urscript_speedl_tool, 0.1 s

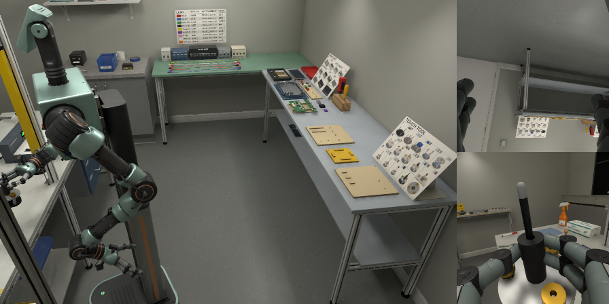R -980 889 1131, -26 2 -97, -97 0 26, 21, tips 0 -20 145, 12 18 146, -12 18 145. L -386 1083 885, 71 65 28, -37 0 93, 126, tips 0 75 145, 12 -74 147, -12 -74 147. Base. Camera 1964, 0 54 84, 100 1 0

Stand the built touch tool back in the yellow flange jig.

speedl(in_tool([0.000, 0.000, 0.000, 0.00, 0.00, 0.00]), a=5) # right
rq_move(243) # right
set_thumb([0.000, 0.000, 0.000]) # right
set_index([0.000, 0.000, 0.000]) # right
set_middle([0.000, 0.000, 0.000]) # right
speedl(in_tool([0.000, 0.000, 0.000, 0.00, 0.00, 0.00]), a=5) # left
rq_move(0) # left
set_thumb([0.000, 0.000, 0.000]) # left
set_index([0.000, 0.000, 0.000]) # left
set_middle([0.000, 0.000, 0.000]) # left
set_base([0.000, 0.000, 0.00])
